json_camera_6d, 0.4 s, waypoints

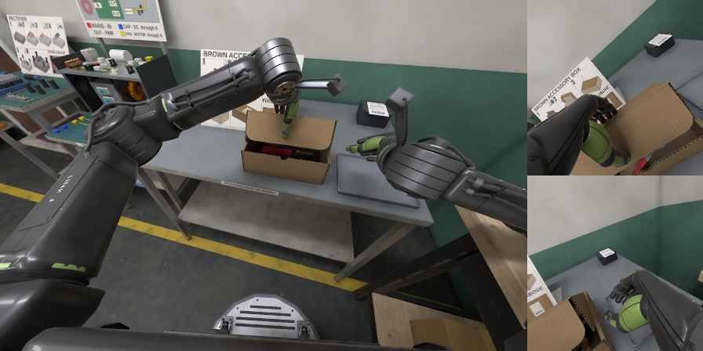R 241 -76 453, -34 -10 94, 89 -35 28, 23, tips 15 28 124, 21 66 126, 4 65 126, -12 65 122, -27 67 109. L 72 -147 503, 4 56 83, -26 81 -53, 70, tips 14 -2 124, 21 -88 125, 4 -87 125, -13 -83 122, -28 -85 109. Base. Camera 444, 0 -68 -74
{"right": {"position": [0.241, -0.076, 0.453], "rotation": [-0.305, -0.930, -0.205, 0.891, -0.355, 0.283], "gripper": 0.023, "thumb": [0.015, 0.028, 0.124], "index": [0.021, 0.066, 0.126], "middle": [0.004, 0.065, 0.126], "ring": [-0.012, 0.065, 0.122], "little": [-0.027, 0.067, 0.109]}, "left": {"position": [0.072, -0.147, 0.503], "rotation": [0.965, 0.195, -0.174, -0.258, 0.806, -0.533], "gripper": 0.070, "thumb": [0.014, -0.002, 0.124], "index": [0.021, -0.088, 0.125], "middle": [0.004, -0.087, 0.125], "ring": [-0.013, -0.083, 0.122], "little": [-0.028, -0.085, 0.109]}, "base": [0.000, 0.000, 0.000]}

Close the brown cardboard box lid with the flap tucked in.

{"right": {"position": [0.314, -0.112, 0.462], "rotation": [-0.539, -0.831, -0.138, 0.804, -0.557, 0.210], "gripper": 0.021, "thumb": [0.015, 0.029, 0.124], "index": [0.021, 0.065, 0.126], "middle": [0.004, 0.065, 0.126], "ring": [-0.012, 0.065, 0.122], "little": [-0.028, 0.068, 0.109]}, "left": {"position": [0.070, -0.115, 0.529], "rotation": [0.965, 0.192, -0.177, -0.244, 0.906, -0.346], "gripper": 0.058, "thumb": [0.015, -0.007, 0.124], "index": [0.021, -0.088, 0.125], "middle": [0.004, -0.088, 0.125], "ring": [-0.013, -0.088, 0.122], "little": [-0.028, -0.090, 0.109]}, "base": [0.000, 0.000, 0.000]}
